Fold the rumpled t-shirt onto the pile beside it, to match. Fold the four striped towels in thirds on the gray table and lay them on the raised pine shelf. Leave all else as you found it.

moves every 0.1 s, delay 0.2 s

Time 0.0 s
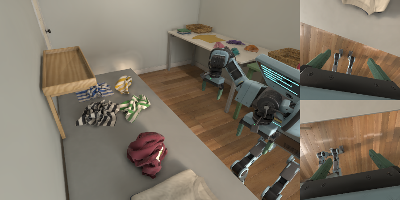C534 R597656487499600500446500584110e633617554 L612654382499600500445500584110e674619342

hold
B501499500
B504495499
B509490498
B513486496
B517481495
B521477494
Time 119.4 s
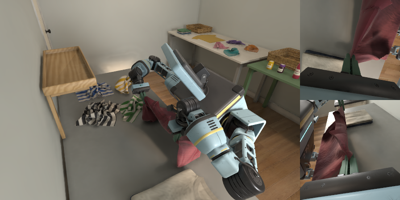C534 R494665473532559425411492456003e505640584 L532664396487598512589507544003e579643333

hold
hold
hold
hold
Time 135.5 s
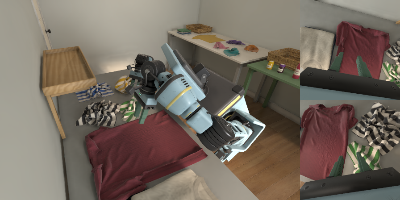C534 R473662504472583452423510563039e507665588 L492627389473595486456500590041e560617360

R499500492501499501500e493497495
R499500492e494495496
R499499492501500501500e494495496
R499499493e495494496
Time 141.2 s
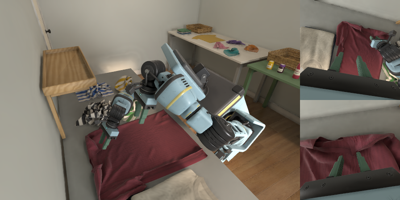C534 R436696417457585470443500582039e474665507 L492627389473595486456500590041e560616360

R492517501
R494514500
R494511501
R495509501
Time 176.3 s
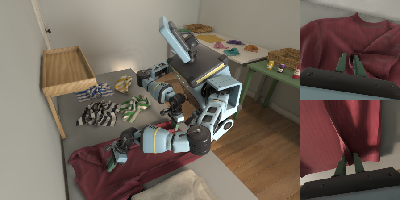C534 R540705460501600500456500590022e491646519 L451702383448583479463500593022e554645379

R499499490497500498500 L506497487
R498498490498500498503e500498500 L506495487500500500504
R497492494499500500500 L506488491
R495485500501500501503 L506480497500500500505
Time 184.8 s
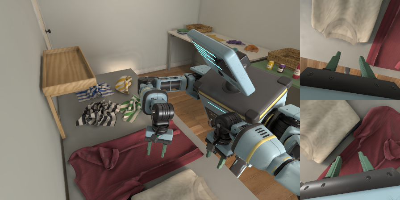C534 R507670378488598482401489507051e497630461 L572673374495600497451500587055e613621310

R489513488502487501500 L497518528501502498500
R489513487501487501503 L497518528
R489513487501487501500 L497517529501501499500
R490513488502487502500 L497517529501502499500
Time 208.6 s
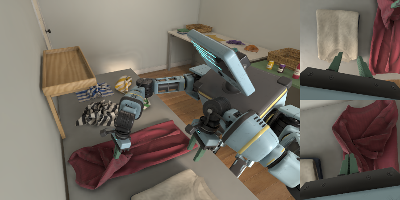C534 R459683389472595483449500586002e494636473 L545647361475597493473500596045e609616312

R483505513499500502500
R484507512499500502500
R483511513499500502500e498502509
R483514513
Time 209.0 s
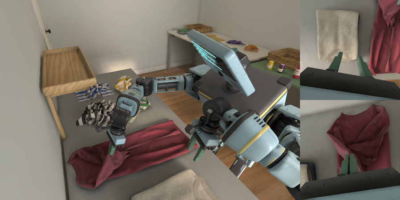C534 R452684394469593482449500586002e493638478 L545647361475597493473500596045e609616312

R484516513499500501500
R485519513499500502500
R485522513499500502500
R486522512499500501500
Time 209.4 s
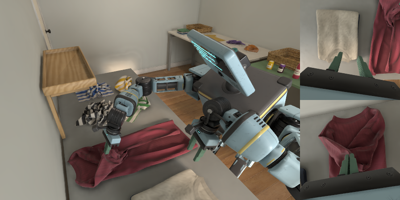C534 R445690400467592480449500586002e493641482 L545647361475597493473500596045e609616312

R491515507
hold
R500500500500500501500
hold
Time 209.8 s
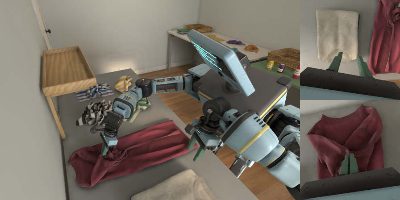C534 R440698404466592479449500586002e493644484 L545647361475597493473500596045e609616312

hold
hold
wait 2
R503504499
R505508498500500500524
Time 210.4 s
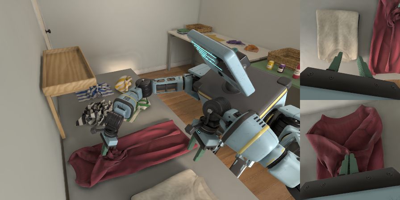C534 R440697404465591479449500586002e493644484 L545647361475597493473500596045e609616312

R504507499
hold
R500501500
R500501501
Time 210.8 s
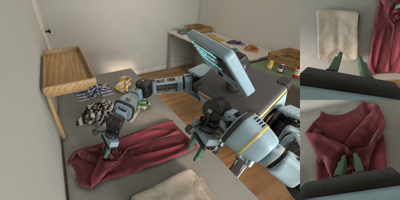C534 R441700404465591479449500586026e493645484 L545647361475597493473500596045e609616312

R499500505
R499499511
R498499518
R498499522
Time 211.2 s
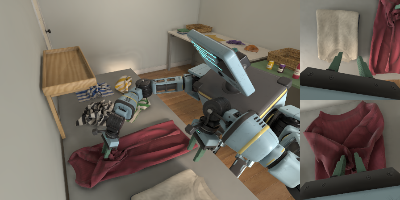C534 R441700406465591479449500586026e493645486 L545647361475597493473500596045e609616312

R499499523e501497523
R502498520e501495521
R503492515
R505486511500500500503
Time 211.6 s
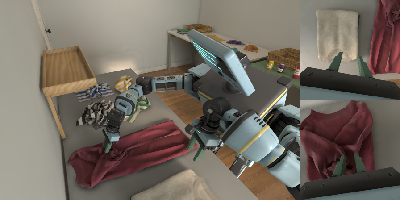C534 R441699415465591479449500586026e493644495 L545647361475597493473500596045e609616312

R505477508
R506472508
R507469507
R508469506500500499504
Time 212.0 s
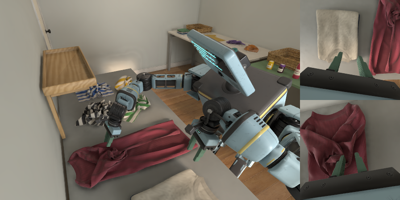C534 R443690419465591479449500586029e493640501 L545647361475597493473500596045e609616312

R511472505501500498500
R512475505502500498503e501486504
R513476504502500498500e501485503
R514476504502500497504
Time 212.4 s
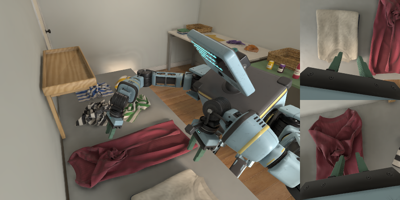C534 R448678422467592480449500586036e493635504 L545647361475597493473500596045e609616312

R516476504502500497500
R516476503501500497503
R518477502501500497500
R519477502502500497503
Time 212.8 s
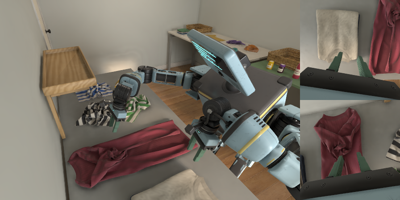C534 R454668423470594482448500586043e494630505 L545647361475597493473500596045e609616312

R521476501502500497500
R522477500502500497504
R523478500502500497500
R522479500e501487496
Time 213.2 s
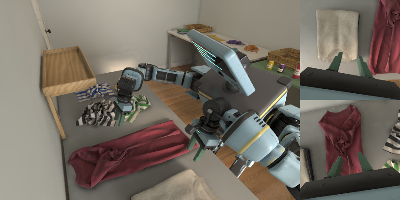C534 R463658424474595484448500586050e494626504 L545647361475597493473500596045e609616312

R514487500501500498500e501491498
Re501495500
hold
R499500500
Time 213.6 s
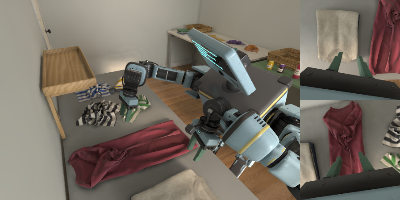C534 R470652424477596486448500586050e495622504 L545647361475597493473500596045e609616312

hold
hold
R500504499e497513497 L500504500e497510499
R500511499e494536491 L499511500501500500500e489531499
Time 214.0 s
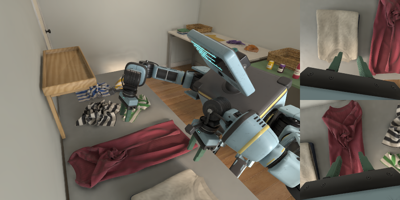C534 R469652424477596486448500586050e495622504 L545647361475597493473500596045e609616312

R499520499e492554487 L499519500e484548500
R499523500e493558485 L499522499e483552501
R500519500500501500500e495553484 L500519500e484546503
R500511500e497542484 L501512500e487535505
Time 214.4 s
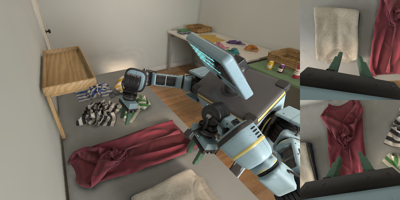C534 R469659424477596486448500586050e492642499 L544654361475597494473500596045e604634312

R500503500e499524488 L501504500e490522505
R500499500500500501500
L500500501
hold
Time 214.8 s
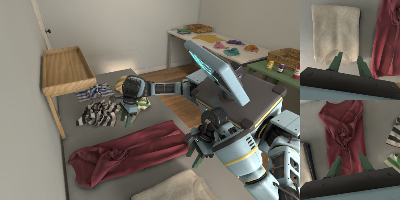C534 R469662424477596486449500586050e491653494 L545657361475597493473500596045e600644313

hold
hold
R501500499 B500499499
R503500497 B501497499
R504500495 B501496498
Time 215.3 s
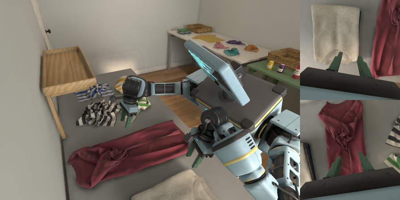C534 R469662424476596486449500586050e491653494 L545657361475597493473500596045e599644314

R504501493500499500500 B501495497
R505500491 B501493497
R507500489 B502491496
R507500488500499500500 B502490495
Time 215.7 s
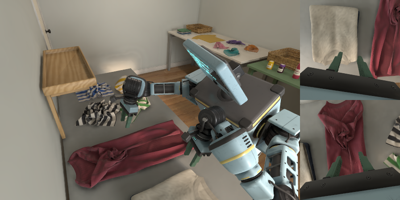C534 R470662424476596486449500586050e490653494 L542657363475597493474500596045e597644315

R508501487 B502490495
R510500485500498500500 B502489495
R511500484e500497489 B503487494
R511500483e500496488 B503486493
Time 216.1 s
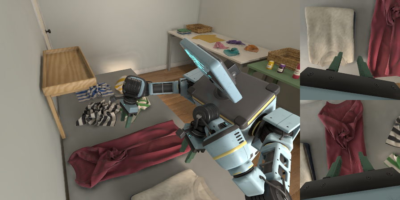C534 R470662423476596486449500586050e487653494 L538657368475597494475500597045e592644319

R511501482499499499500 B503485492
R512501481500498499500 B503485492
R513499481500498500500 B503485492
R514499479500498500500 B503484492
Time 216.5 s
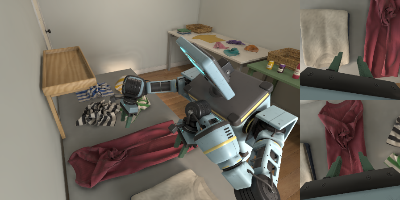C534 R469662424477596486449500586050e484652495 L531657374475597494477500597045e584644324

R514500479500498500500 B503483492
R513501480 B504483492
R513501480499499500500 B504484492
R513500479499498500500 B503484492
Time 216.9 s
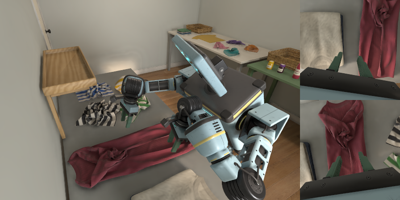C534 R469662424477596486449500586050e481651496 L525657382475597495480500598045e576644331

R513499479500498500500 B503484492
R513499481500498500500 B503484492
R512500481 B503485492
R511501482500499500500e503495485 B503486493
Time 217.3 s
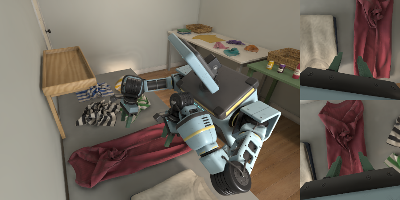C534 R469662424477596486449500586050e478651496 L518657389475597495482500598045e568644337

R511500483500498500500 B503486493
R511500484 B503487494
R510500486500499500500 B502488494
R509500487500499500500 B502490495
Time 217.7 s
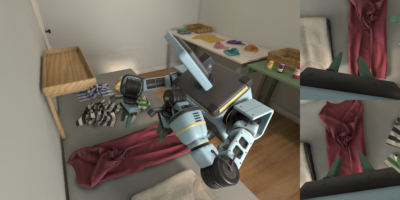C534 R469662424477596486449500586050e476649497 L513657396475597496484500599045e562644342

R508499488 B502491495
R506500489500499500500 B502492496
R504500492 B502493497
R504500494 B501495498
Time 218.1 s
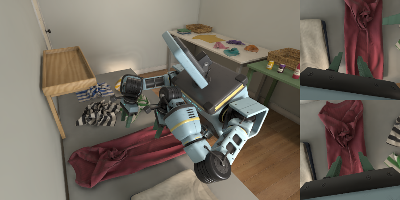C534 R469662424477596486449500586050e476649497 L509657400475597496486500599045e557644346

R504500495 B501496498
hold
R500500499
hold
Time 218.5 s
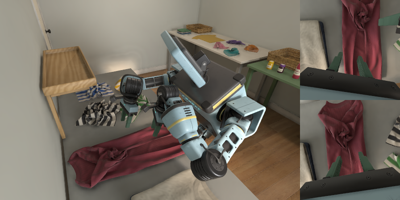C534 R469662424477596486449500586050e475648497 L507657402475597496486500599045e555644348

hold
hold
R498501500 L498501499
R490504499499500502500e498497506 L488505494499499502500e505494496
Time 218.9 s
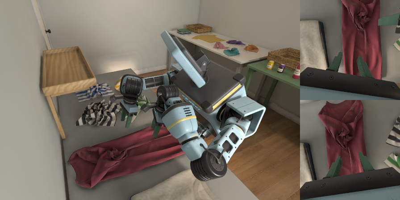C534 R469662424477596486449500586050e475648497 L507657402475597497486500599045e555644348

R481508497498499504500e496493512 L477510489499498504503e510488493
R476510497497499505500e496491514 L472512487499498505500e510485492
R476510497497499505500e496493513 L471512486499498506500e507493496
R476510497497499505500e497498510 L472511486499498506500e503501498
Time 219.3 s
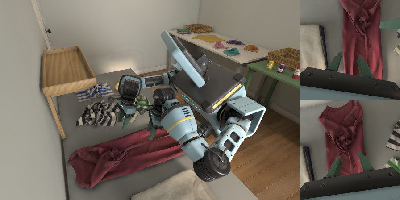C534 R462665423472595483449500586050e474646501 L499661398470595495484501599048e558640346

R476510496496499505500e498503507 L472512486499498505500
R476510496496500505500 L472512486499498505500
R476510497497500505500 L472512486499498506503
R476510497497499505500 L472512486499498506500
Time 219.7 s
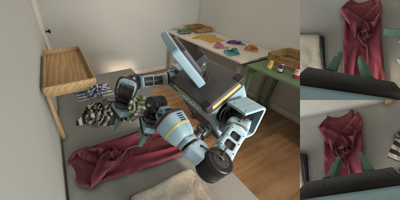C534 R452669421466591478448501585050e473646505 L487666392463593492481501598048e558641345

R476509496497499505503 L472511486499498506500
R477510497497499505500 L471511487499498505500
R477510497497499505500 L471512486499498505500
R476509496497499505500 L472512486499498506500
